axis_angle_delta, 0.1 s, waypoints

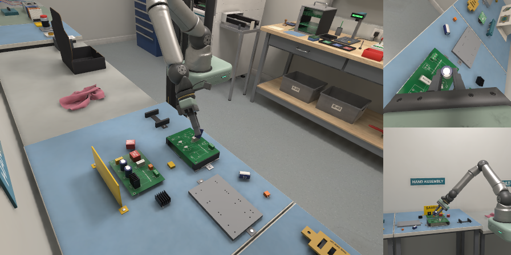R 485 -368 958, 67 -7 -74, 52 -66 54, 23. Base. Camera 989 -850 1485, -60 54 -59, 62 78 7

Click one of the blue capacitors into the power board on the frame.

position: -4.5 -3.1 -2.3; rotation: 0.72 0.01 -0.69 42.5; gripper: 0.0
base: 0.0 0.0 0.0
